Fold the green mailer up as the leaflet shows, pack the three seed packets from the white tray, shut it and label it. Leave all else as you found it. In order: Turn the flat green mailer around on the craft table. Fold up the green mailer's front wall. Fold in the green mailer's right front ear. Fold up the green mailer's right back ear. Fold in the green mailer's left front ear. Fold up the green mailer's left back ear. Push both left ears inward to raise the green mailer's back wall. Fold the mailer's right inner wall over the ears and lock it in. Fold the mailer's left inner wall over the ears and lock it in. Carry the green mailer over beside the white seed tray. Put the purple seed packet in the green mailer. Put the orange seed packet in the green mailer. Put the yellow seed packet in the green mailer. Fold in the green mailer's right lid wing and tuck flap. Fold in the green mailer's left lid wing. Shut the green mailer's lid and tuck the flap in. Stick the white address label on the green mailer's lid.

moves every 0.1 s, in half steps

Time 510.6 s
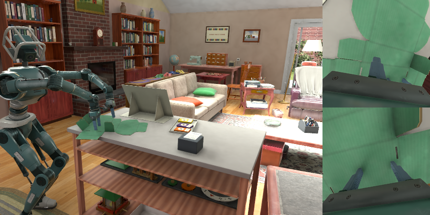C515 R386653667509600500498500400080e342562613 L412642698524593473499473404000e345568760

L503532478
L503532482
L503530486500500500500
L504526492
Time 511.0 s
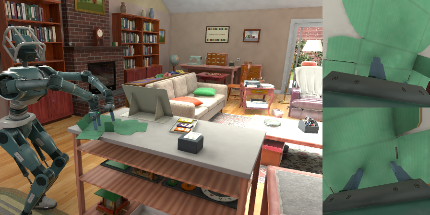C515 R386653667509600500498500400080e342562613 L412647695524594474499473404000e346571755

L504516496
hold
hold
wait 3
L506508502
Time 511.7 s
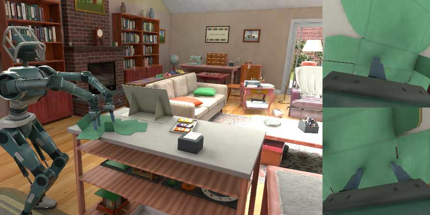C515 R386653667509600500498500400080e342562613 L412649694524593474499473404000e346572755

hold
L504508500
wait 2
L504504504
L505504522504500500500
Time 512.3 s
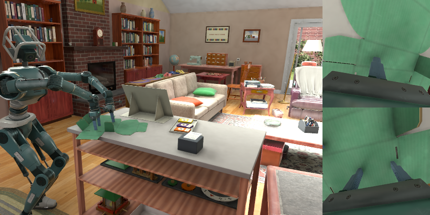C515 R386653667509600500498500400080e342562613 L412649695524593474499473404000e346573755

L504502546510500499500e497482518
L504500576518500501500e493478526
L505498600522500501500e490480537
L506498614524500501500e486478541
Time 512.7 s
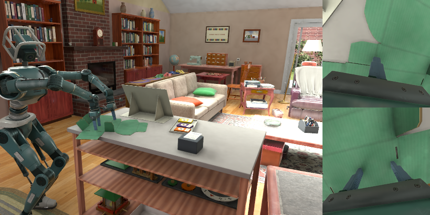C515 R386653667509600500498500400080e342562614 L412649709525596485498484401000e345569761

L504502612524500501500e486480537
L505510588520500501500e489494527
L505520562514500501500e497502512
L504528532
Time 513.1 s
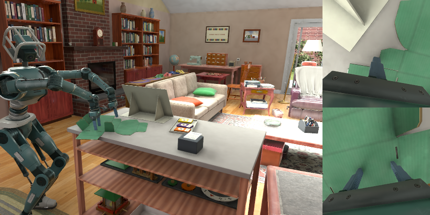C515 R386653667509600500498500400080e342562613 L413649727525597497498498400000e342567767

L505528512
L504520502
hold
hold
L499508488
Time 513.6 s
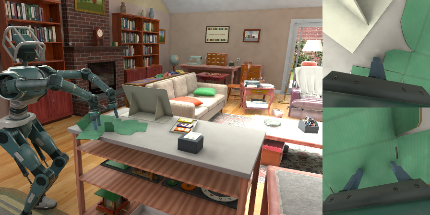C515 R386653667509600500498500400080e342562614 L413652730525597499498499400000e342568767

L497506480
L499506474500500502500
L501506478
L503506482
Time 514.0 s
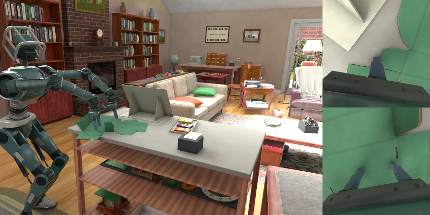C515 R386653667509600500498500400080e342562614 L412652727524597500499500400000e343568765

L503506484
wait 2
L503506488
hold
L503504488
L503500488
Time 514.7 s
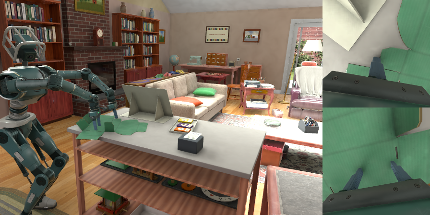C515 R386653667509600500498500400080e342562614 L412652727524597501499501400000e343568765

L503492486
L503486484
L503482482494502500500
L503482480488502501500
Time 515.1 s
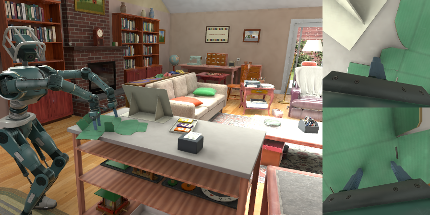C515 R386653667509600500498500400080e342562613 L412649727524597500499501400000e343566765

L503482478484502501500
L503482478482500501500
L503482476478500501500
L503484474474502501500
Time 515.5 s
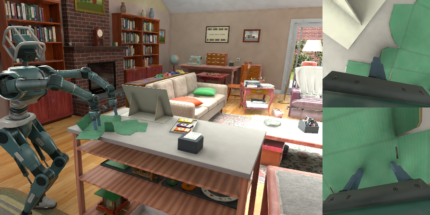C515 R386653667509600500498500400080e342562614 L412644725524596488499488401000e341566769

L502488472470502502500e487510525
L502492468466500502500e487516525
L502498460464500502500e489524521
L502502458466500500500e491528517
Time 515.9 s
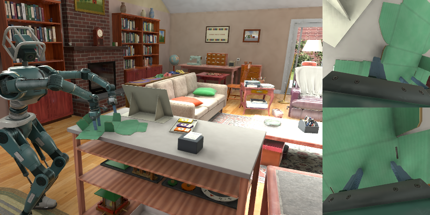C515 R386653667509600500498500400080e342562614 L412641718523591466499465406000e339569774

L504500460476500499500e498516504
L504500460
L504498458502500500500
L502496460510500501500
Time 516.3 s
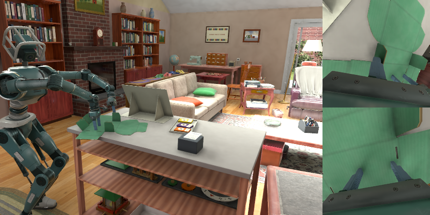C515 R386653667509600500498500400080e342562614 L412640711524589460499459409000e340570773

L502498462512500501500
L504504462512500499500
L504512460514500499500
L504518462514500501500
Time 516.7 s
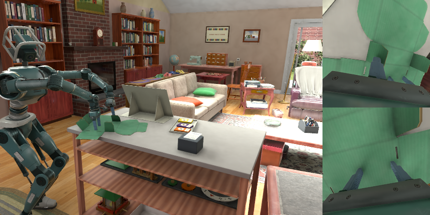C515 R386653667509600500498500400080e342562614 L411640703524592469498468405000e343567764

L504524466510500501500
L504530472506500500500
L503532476
L503532482
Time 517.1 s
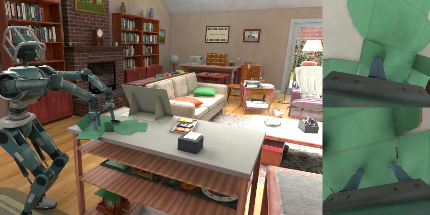C515 R386653667509600500498500400080e342562614 L411646696524593474498474404000e346569757

L503530486e505512484
L504526492e505504486
L504516496e502502492
hold
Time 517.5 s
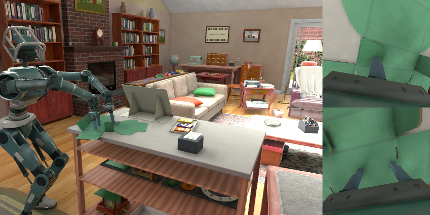C515 R386653667509600500498500400080e342562613 L411649694524593474498474404000e346570754

hold
L504494504
L505480512
L505466526498500502500
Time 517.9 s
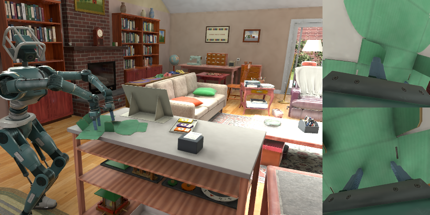C515 R386653667509600500498500400080e342562613 L411646696524593474498473404000e346569756

L504464536496502502500
L504474534500508506500
L503490524507516514500
L505500518511524517500
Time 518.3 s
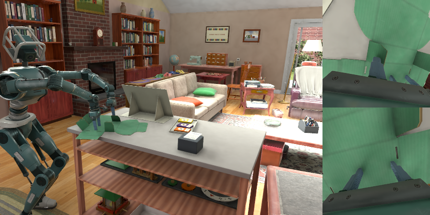C515 R386653667509600500498500400080e342562613 L411640702519595473494474404000e345568760

L505500518513528519500
L503496522513530517500
L501494522513532515540
L499494524515532511540
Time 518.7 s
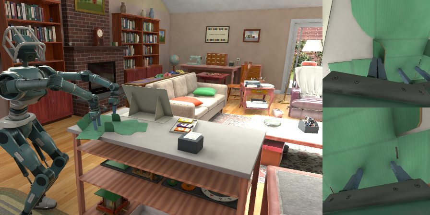C515 R386653667509600500498500400080e342562613 L411639707500598482473482405005e347570752

L499490522514534505540
L501488522512534501535
L501488522512534499500e500484496
L499488520510536497500e496478506
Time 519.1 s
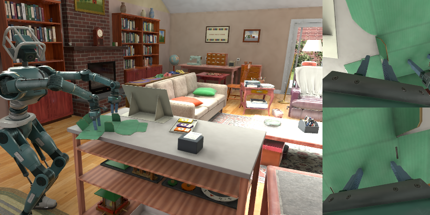C515 R386653667509600500498500400080e342562613 L410636711497599490452490413037e347568750

L499488518510536495500
L501490514508536496500
L502492508506536498540
L502492504504536500540
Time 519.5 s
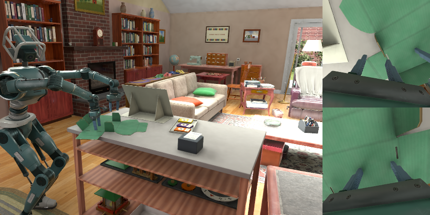C515 R386653667509600500498500400080e342562613 L410632714499600497428497431058e347565752

L504496500504536500540
L506498496502536500540
L506498492502538500538
L507500490500538502500
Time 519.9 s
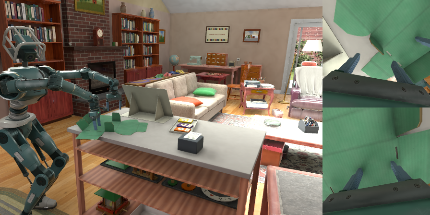C515 R386653667509600500498500400080e342562613 L410631713499600500412499453094e347565751

L507500488500536502500e503496482
L509502485500536502500
L509500485498536502500
L509502485498536502500
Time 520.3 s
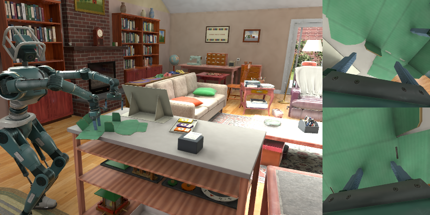C515 R386653667509600500498500400080e342562614 L411630710498600499402498478110e348565746

L509502485500536502500
L507502486500534502500
L507502490500526502500
L506502494500516502500
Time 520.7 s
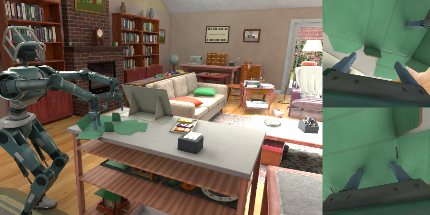C515 R386653667509600500498500400080e342562614 L412629708497600500400497501110e348566742

hold
hold
hold
L504520502500504500500
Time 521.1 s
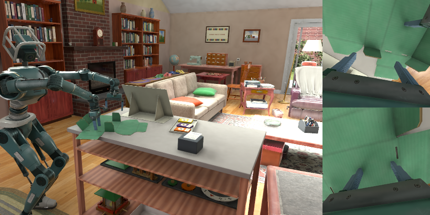C515 R386653667509600500498500400080e342562614 L411629707497600500400497502110e348566742

L504538502498510500500
L504550500498514502500
L504552500500516502500
L502552498500514500500
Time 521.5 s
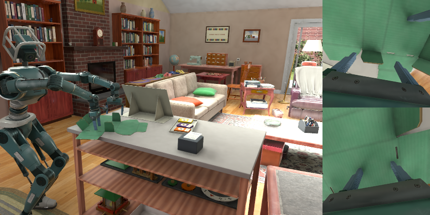C515 R386653667509600500498500400080e342562614 L411638708497600500401497511110e348571741

L502542500500512500500
L496526500e500498504
L488512501e499486518
L486500501e497486526
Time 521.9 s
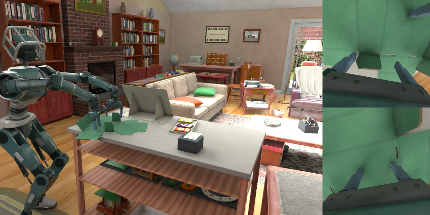C515 R386653667509600500498500400080e342562614 L409643708497600501401497517110e348572742

L486494501
L486488501500500504500
L484484501500502506500
L482482499502500508500
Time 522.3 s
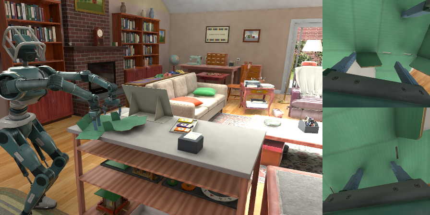C515 R386653667508600500498500400080e342562613 L406639708496600501402496517110e348569747

L478480499502500508500
L474478501500500508500
L470478502500500508500
L464484502500500508500
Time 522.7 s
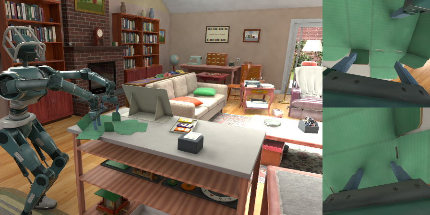C515 R386653667509600500498500400080e342562613 L400634708492600501402492517110e347566751

L466486502500500506500
L466490502500500506500
L466496500
L468500502e493484522
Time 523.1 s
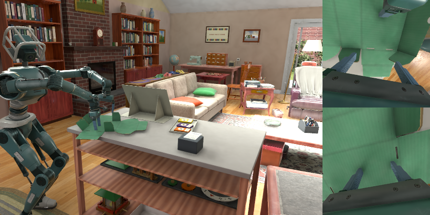C515 R386653667509600500498500400080e342562614 L392632708490599501402490517110e345563757

L470504502500500502500
L472508502500500504500
L476510501
L480512501500500498500
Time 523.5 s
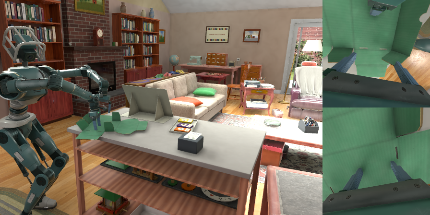C515 R386653667509600500498500400080e342562614 L386632708489599502402489517110e344561761

L484514501500500494486
L492520500
L502524498500500498477
L508526498
